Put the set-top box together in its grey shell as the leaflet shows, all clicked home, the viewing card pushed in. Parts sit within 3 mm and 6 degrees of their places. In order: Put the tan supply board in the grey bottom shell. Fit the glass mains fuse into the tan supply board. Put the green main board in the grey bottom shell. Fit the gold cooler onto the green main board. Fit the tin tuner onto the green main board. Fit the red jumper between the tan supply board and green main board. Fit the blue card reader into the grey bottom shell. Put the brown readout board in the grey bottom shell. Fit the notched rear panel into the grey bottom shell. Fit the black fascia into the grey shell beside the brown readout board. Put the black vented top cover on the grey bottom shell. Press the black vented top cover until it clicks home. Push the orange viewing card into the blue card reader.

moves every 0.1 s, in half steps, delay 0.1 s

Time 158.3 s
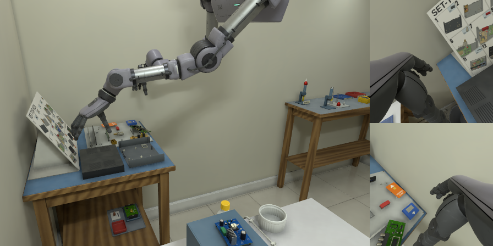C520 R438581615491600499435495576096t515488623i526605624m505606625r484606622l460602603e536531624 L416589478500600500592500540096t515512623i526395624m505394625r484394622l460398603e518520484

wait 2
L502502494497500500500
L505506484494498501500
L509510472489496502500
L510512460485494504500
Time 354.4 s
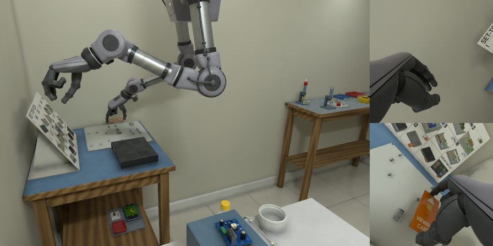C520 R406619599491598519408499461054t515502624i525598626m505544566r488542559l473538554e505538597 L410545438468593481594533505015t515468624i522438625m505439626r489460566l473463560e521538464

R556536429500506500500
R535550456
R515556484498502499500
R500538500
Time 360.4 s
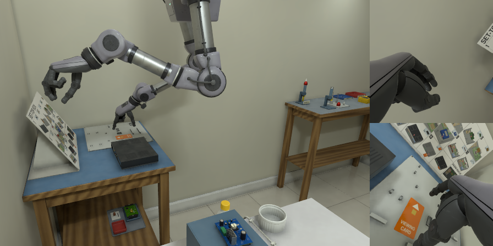C520 R418622584491598520406498466066t515491624i525601626m505544574r489540566l473538559e515536583 L410545438468593481594533504015t515468624i522438625m505439626r489460566l473463560e521538464

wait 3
Rt500499500i500502500
Rt500498499i500503499
Rt500497499i500503499
Ri500503499
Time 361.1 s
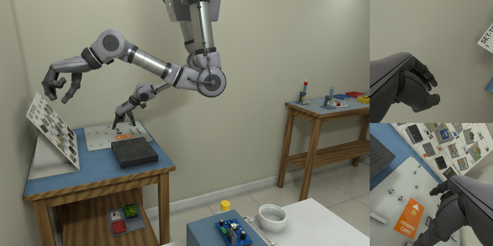C520 R418622584491598520406498466068t515490624i526602626m505544574r489540566l473538559e515536583 L410545438468593481594533505015t515468624i522438625m505439626r489460566l473463560e521538464

hold
hold
hold
hold
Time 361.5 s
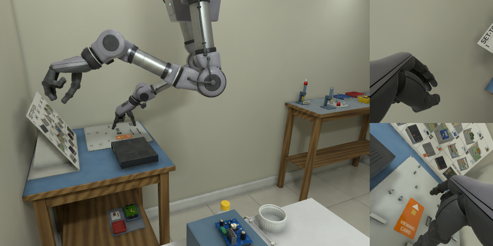C520 R418622584491598520406498466071t515488623i526604625m505544574r489540566l473538559e515536583 L410545438468593481594533505015t515468624i522438625m505439626r489460566l473463560e521538464

B500502502
B498508511
B495517525
B492528541
B489537555
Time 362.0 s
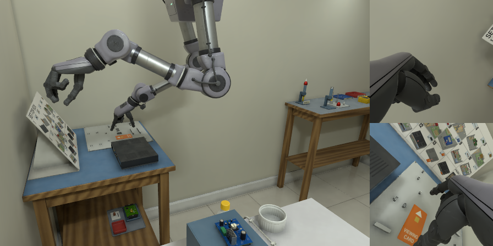C520 R418622576490597520408498462071t515488623i526604625m505544574r489540566l473538559e515536580 L416545430469593479594533509015t515468624i522438625m505439626r489460566l473463560e524538461

B487544564
B484549573
B483552577
B483551576
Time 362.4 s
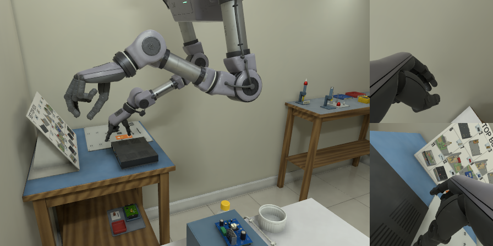C520 R420622542487598518416498445071t515488623i526604625m505544574r489540566l473538559e514536565 L446545398473593474590534526015t515468624i522438625m505439626r489460566l473463560e545538450

B484550573
B486545566
B489538556
B491530545
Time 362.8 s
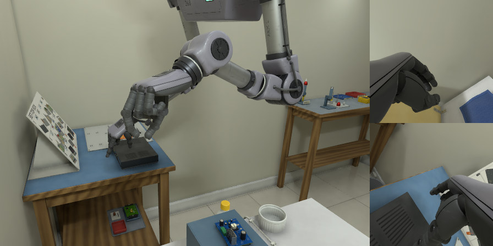C520 R430622506483597515429498430071t515488623i526604625m505544574r489540566l473538559e518536548 L484545370479593469583534544015t515468624i522438625m505439626r489460566l473463560e572538441

B495519530
B498509514
hold
hold
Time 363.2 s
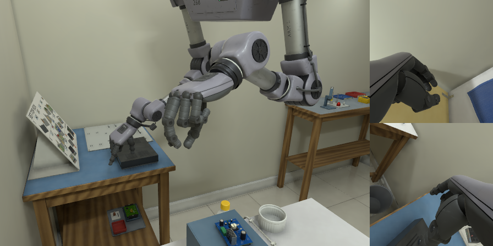C520 R436622494482597513435498424071t515488623i526604625m505544574r489540566l473538559e520536540 L500545362481593468580534550015t515468624i522438625m505439626r489460566l473463560e585538439

hold
hold
hold
hold
R485488544497514500500t500509502i500496501
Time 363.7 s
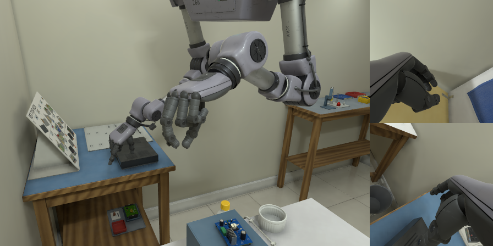C520 R435622494482598513434498425071t515488623i526604625m505544574r489540566l473538559e520536540 L499545363481593468580533550015t515468624i522438625m505439626r489460566l473463560e584538439

R469478584496530502500t500512502i499493501
R460472610495538504500t500514501i499490501
R462472607495538504500t500512496i499493499
R462472607495538504500t500510492
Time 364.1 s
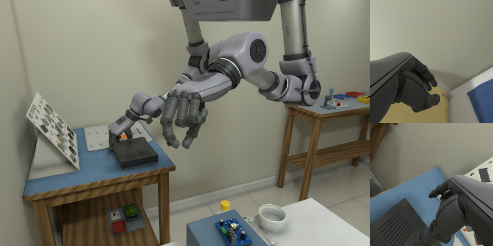C520 R429617511484598514421495439053t515501625i525594627m505544574r489540566l473538559e519534551 L499545363481593468580533550015t515468624i522438625m505439626r489460566l473463560e584538439

R464474605495538504500t500507492i500496497
R463474602496540505500t500504493i499494493
R465476596498540506500t500503494i499494493
R466476595500538507500i500495493
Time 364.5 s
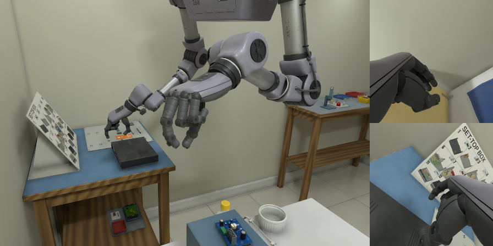C520 R422612532485598515407491463039t515511616i524586622m505544574r489540566l473538559e513529569 L499545363481593468580533550015t515468624i522438625m505439626r489460566l473463560e584538439

R469478594498538509500i500496493
R470480593498540509500t500503500i500497500m500500499r500500499
R473482590498540509500t500501500i500500499m500500501r500500501
R474482585501538508500t500499500i500499498m500500501r500500501
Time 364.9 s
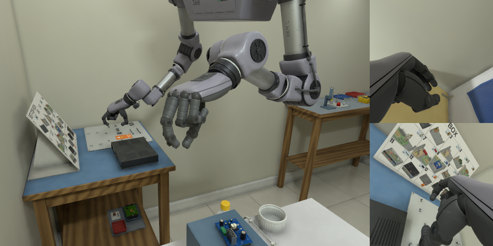C520 R416607552484597518402486490034t515513613i524581616m505544574r489540566l473538559e507522581 L499545363481593468580533550015t515468624i522438625m505439626r489460566l473463560e584538439

R475482584503538510500t500499500i500499497r500500501
R477486580504538508500t500499500
R480488580504538508500m500500499
R481490576504538508500
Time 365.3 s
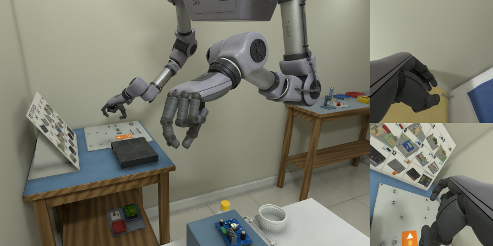C520 R411604569484596523403480516034t515513613i524580614m505544575r489540567l473538559e501518588 L499545363481593468580533550015t515468624i522438625m505439626r489460566l473463560e584538439

R482492571503538510500
R482494567503540510500
R485496564504538508500
R490500557502538507500
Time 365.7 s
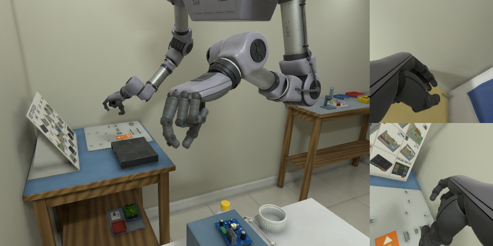C520 R407602584485594529413474541035t515513612i524580614m505544574r489540567l473538559e497516590 L499545363481593468580533550015t515468624i522438625m505439626r489460566l473463560e584538439

R494504551500538507500
R499508542498538506500
R501512538497538508500
R507518528494538505500
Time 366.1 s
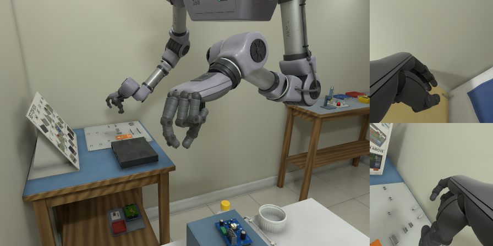C520 R406603595489594532428470563035t515513612i524580614m505544574r489540567l473538559e493518588 L499545363481593468580533550015t515468624i522438625m505439626r489460566l473463560e584538439

R511522518491536506500
R517528508488536503500
R524532498483534502500
R529538484477532500500
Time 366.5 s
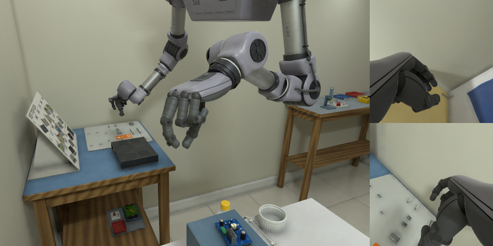C520 R409608598493596527448474582035t515513612i524580614m505544574r489540567l473538559e490521584 L499545363481593468580533550015t515468624i522438625m505439626r489460566l473463560e584538439

R535542474476530499500
R544550455472526497500
R548556443471522496500
R538564453478514496500
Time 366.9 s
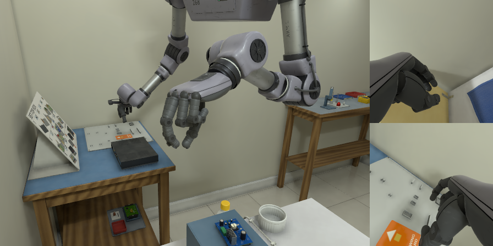C520 R417618590498600509466490594035t515512612i524580614m505544574r489540567l473538559e491525580 L499545363481593468580533550015t515468624i522438625m505439626r489460566l473463560e584538439

R520562473488508499500
R508540489496502499500
R502516497
hold
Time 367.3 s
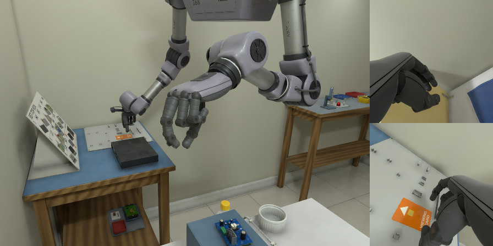C520 R422628584499600502471498596035t515512612i524580614m505544574r489540567l473538559e492529572 L499545362481593468580533550015t515468624i522438625m505439626r489460566l473463560e584538439

hold
R491518498
R485538496500498500500
R488546493
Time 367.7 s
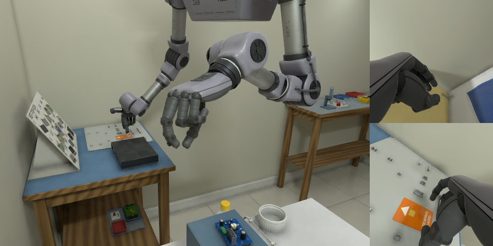C520 R420631585500600502471498596035t515512612i524580614m505544574r489540567l473538559e491530571 L499545363481593468580533550015t515468624i522438625m505439626r489460566l473463560e584538439

R495540496
R499528502
R500516500
R502508501
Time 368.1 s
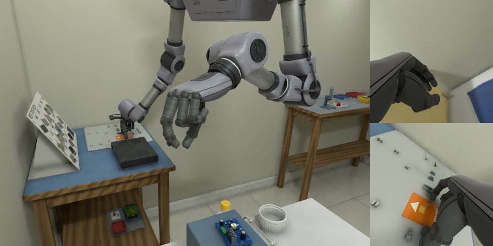C520 R419638584499600501470499595034t515513612i524580614m505544574r489540567l473538559e486534563 L499545363481593468580533550015t515468624i522438625m505439626r489460566l473463560e584538439

R503510500t501502498i500499498
R502512501t501505497i500495496
R503512500
Rt500501500i500498500r500500499
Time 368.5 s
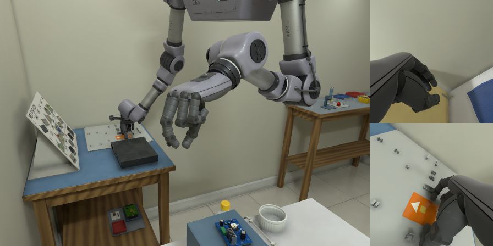C520 R419639584499600501470499595030t515516609i524578610m505544574r489540567l473538559e486534562 L499545363481593468580533550015t515468624i522438625m505439626r489460566l473463560e584538439

R503506500t500503500i500496500m500500498r500500497l500500498
R503506500500500500500m500500497
Rt500506499i499494498m500500497r500500497l500500497
Rm500500497r500500497
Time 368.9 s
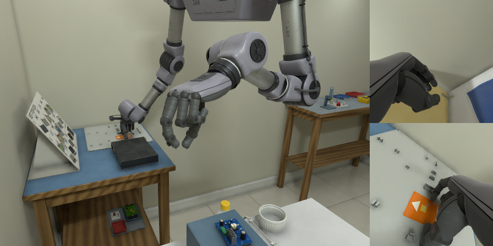C520 R419639584499600501470498595030t515516608i524577610m505544572r489540564l473538558e486534562 L499545363481593468580533550015t515468624i522438625m505439626r489460566l473463560e584538439

Rm500500497r500500497l500500498
hold
Rm500500497r500500497l500500498
hold
Rm500500497r500501498l500501498
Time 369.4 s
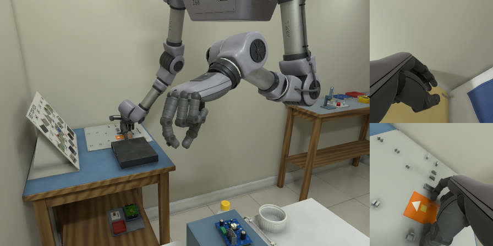C520 R419639584499600501470499595030t515516608i524578609m505544568r489540560l473538555e486534562 L499545363481593468580533550015t515468624i522438625m505439626r489460566l473463560e584538439

R503504500
R503498500
R503492500m500501499r500501499l500501499
R503486500
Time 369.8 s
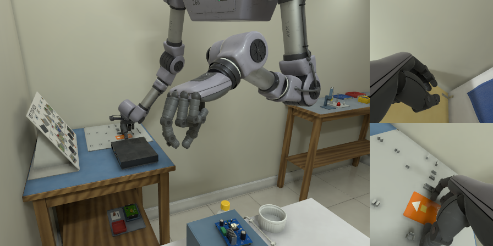C520 R419639584499600501470499595030t515516608i524577610m505544565r488541558l473539553e486534562 L499545363481593468580533550015t515468624i522438625m505439626r489460566l473463560e584538439

R500478500
R502464501
R503450500
R520442490502500494500
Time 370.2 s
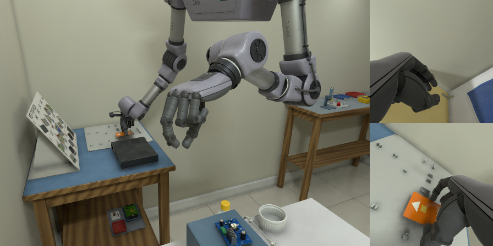C520 R419633584499600501470498595030t515516608i524577610m505545565r488542558l472540553e489533566 L499545362481593468580533550015t515468624i522438625m505439626r489460566l473463560e584538439

R542444477506500489500
R568454459509498482500
R587466450510498477500
R596478445512498474500
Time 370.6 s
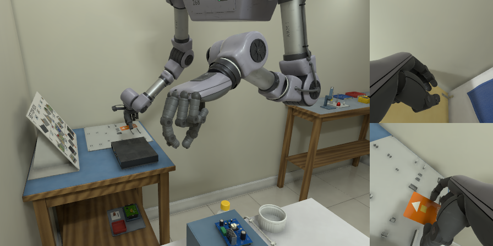C520 R430622578508600506469497595030t515516608i524577610m505545565r488542558l472540553e497529573 L499545363481593468580533550015t515468624i522438625m505439626r489460566l473463560e584538439

R599486444512498474500
R602494441512498474500t502506499
R598502443512498474500
R592514447512498474500
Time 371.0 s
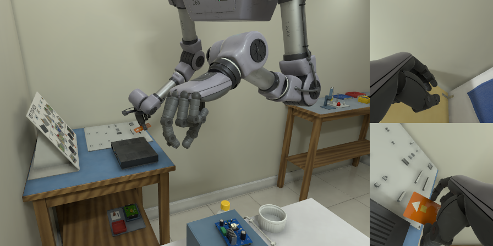C520 R450619567525596514467495594030t515516608i524577610m505545565r488542558l472540553e510531566 L499545363481593468580533550015t515468624i522438625m505439626r489460566l473463560e584538439

R584526451511498476500
R552544471
R521554488502500494500
R503540500
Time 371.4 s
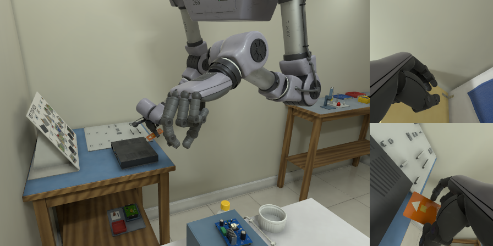C520 R465626559537591520465493593030t516516608i524577610m505545565r488542558l472540553e517534554 L499545362482593467580533550015t515468624i522438625m505439626r489460566l473463560e584538439

hold
hold
hold
hold
hold
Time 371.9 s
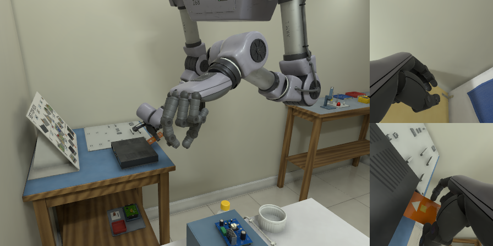C520 R465629559537591520465494594030t516516608i524577610m505545565r488542558l472540553e515536551 L499545363481593468580533550015t515468624i522438625m505439626r489460566l473463560e584538439

R495502496500500503500t501507499i499493499m500500499r500501499l500500499
R489506494500502503500t501508499
R488506493
R488504493m500500499r500500499l500501499
R491502496
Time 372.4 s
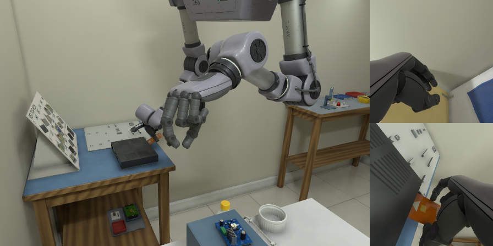C520 R463630559537591520466493594030t516516609i524578610m505545564r488543557l472540552e513536550 L499545362481593468580533550015t515468624i522438625m505439626r489460566l473463560e584538439

R491500496
R492500497500500503500
R495500496499500504500
R498504499497500508500
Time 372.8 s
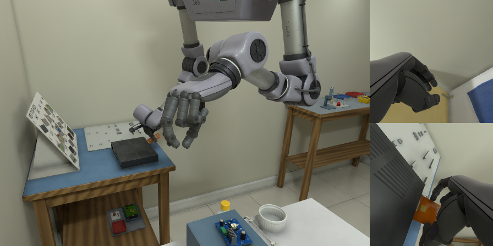C520 R461630558536591520466493594030t515516609i524578610m505545563r488543556l472541551e512537549 L499545363481593468580533550015t515468624i522438625m505439626r489460566l473463560e584538439

R502504501494500511500
R503506502493500512500
R503506500492500514500
R500506500492500514500
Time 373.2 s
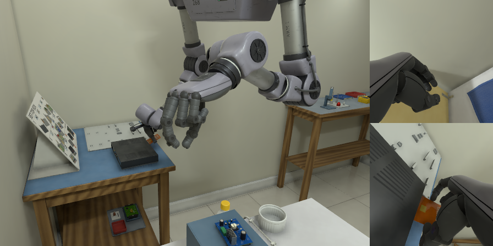C520 R461631558530594517467493594030t515516609i524578610m505545563r488543556l472541551e514536551 L499545363481593468580533550015t515468624i522438625m505439626r489460566l473463560e584538439

R502506501494500515500
R502506501494500515500
R503506500492500514500
R500506500492500514500
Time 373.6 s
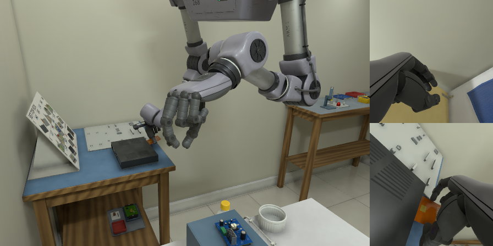C520 R461632557520597512467495594030t515516609i524578610m505545563r488543556l472541551e517534552 L499545363481593468580533550015t515468624i522438625m505439626r489460566l473463560e584538439

R498506499493500512500
R498504499496500509500
R496504499498500506500
R496504499498500506500
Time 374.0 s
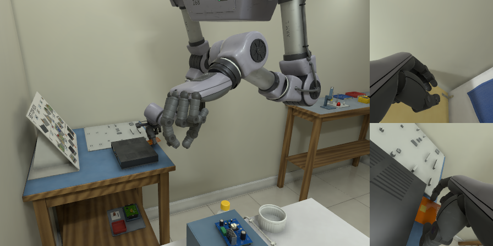C520 R460634557511599508468496595030t515516609i524578610m505545563r488543556l472541551e520533554 L499545363481593468580533550015t515468624i522438625m505439626r489460566l473463560e584538439

R494504498497500508500
R497506498496500509500
R495506496496500509500
R495506496494500511500
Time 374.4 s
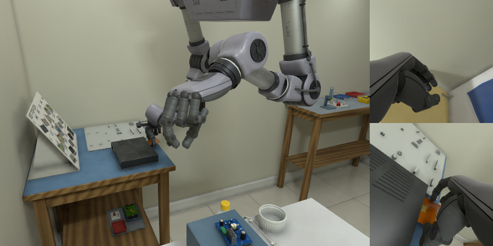C520 R459635557506600506468496595030t515516609i524578610m505545563r488543556l472541551e520533554 L499545363481593468580533550015t515468624i522438625m505439626r489460566l473463560e584538439

R492506497494500511500
R492506497495500506500
R492504497496500505500
R494500498
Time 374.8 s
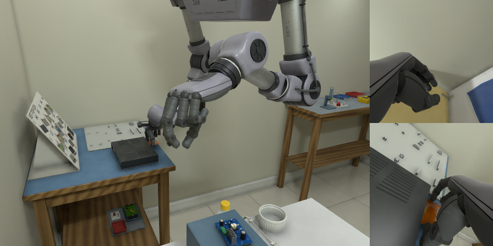C520 R458636556500600502468498595030t515516609i524578610m505545563r488543556l472541551e520533554 L499545363481593468580533550015t515468624i522438625m505439626r489460566l473463560e584538439

hold
hold
hold
Rt501504499i500496499
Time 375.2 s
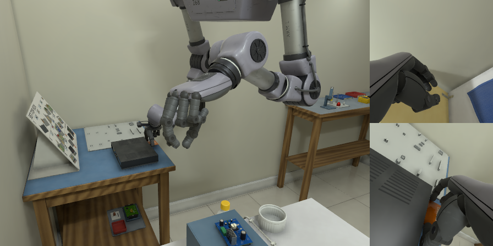C520 R457636556499600502468498595030t515516609i524578610m505545563r488543556l472541551e520533554 L499545363481593468580533550015t515468624i522438625m505439626r489460566l473463560e584538439

Rt500500499i500499500
Rt500499500i500501501
Ri500501502
Rt500498501i500502503
Rt500495504i500504506m500499504r500498504l500498503
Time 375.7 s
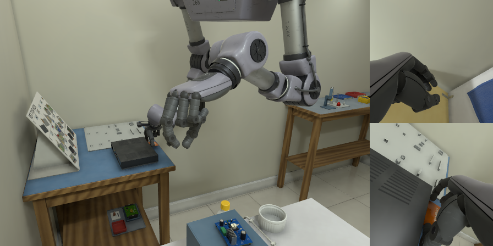C520 R457636556499600502468498595031t515516609i524579612m505545563r488543556l472541551e520533554 L499545363481593468580533550015t515468624i522438625m505439626r489460566l473463560e584538439

Rt500495506m500500506r500499505l500499504
Ri500502502m500500506r500500506l500499504
Ri500500499m500500506r500499506l500499505
Rm500499505
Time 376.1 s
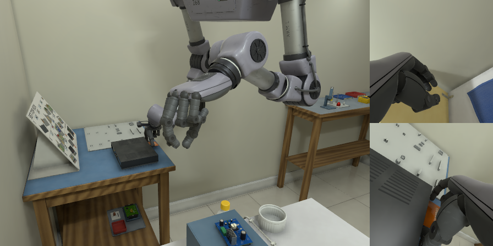C520 R457636556499600502468498595038t515510614i524582617m505544569r488542561l473539555e520533554 L499545363481593468580533550015t515468624i522438625m505439626r489460566l473463560e584538439

R500498500m500499504r500499503l500499504
R500496500r500500502
R500496500m500500501r500500501
R500496500
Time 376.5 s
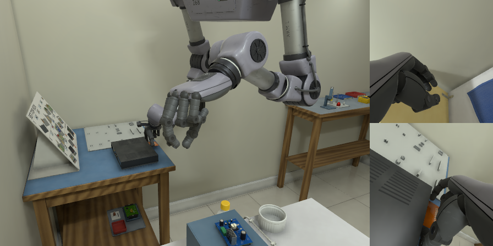C520 R457635555499600502468498595037t515510615i524582616m505543574r489540566l473538559e520533555 L499545363481593468580533550015t515468624i522438625m505439626r489460566l473463560e584538439

R513494500499500504500
R537490498496500509500
R559492494492500514500
R569496494490500517500
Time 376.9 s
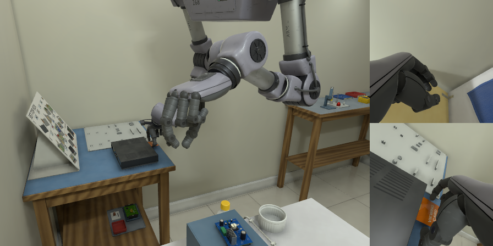C520 R461634555495600500468499595037t515510615i524582616m505543574r489540566l473538560e524531555 L499545363481593468580533550015t515468624i522438625m505439626r489460566l473463560e584538439

R564506495491498516500
R548518496493498512500
R522524494496500509500
R499522494
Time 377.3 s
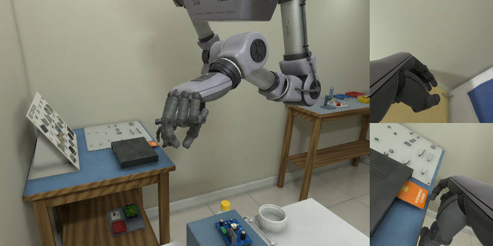C520 R472636554484599494468500595037t515510615i524582616m505543574r489540566l473538560e534527556 L499545363481593468580533550015t515468624i522438625m505439626r489460566l473463560e584538439

R488514493
R482502494
R483496492
R478494489
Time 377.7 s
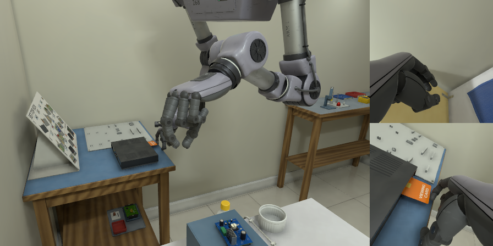C520 R470638552483598494468501595037t515510615i524582616m505543574r489540566l473538560e532528554 L499545363481593468580533550015t515468624i522438625m505439626r489460566l473463560e584538439

R474496488
R471498486
R472498487
R478500489
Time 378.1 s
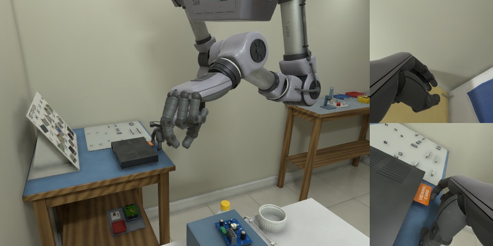C520 R465637550483598494468501595037t515510615i524582616m505543574r489540566l473538560e529530553 L499545363481593468580533550015t515468624i522438625m505439626r489460566l473463560e584538439

R488500496
R494500498
hold
hold
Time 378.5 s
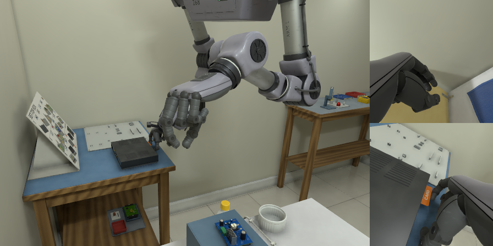C520 R463637549483598494468500595037t515510615i524582616m505543574r489540566l473538560e528531552 L499545363481593468580533550015t515468624i522438625m505439626r489460566l473463560e584538439

hold
R511486506t500497504i500504505
R524468511t500494509i501509511
R528444513t500492509i501510510
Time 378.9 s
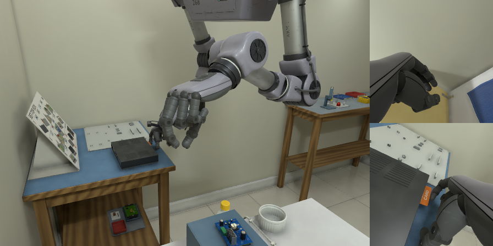C520 R464635549483598494468501595040t515509617i524585619m505543574r489540566l473538560e528530553 L499545362481593468580534550015t515468624i522438625m505439626r489460566l473463560e584538439

R520424510i500506504
R512416507i500501500
R512418507t500498500
R509448504
